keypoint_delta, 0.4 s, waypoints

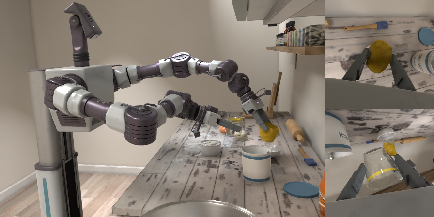R 264 309 1204, 89 42 17, -19 1 98, 77. L 424 342 1281, 46 82 -34, -57 -3 -82, 57. Camera 470, -1 18 98, 100 5 0

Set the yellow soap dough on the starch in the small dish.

R487510485495515526498478512 L502535495505502508500498501
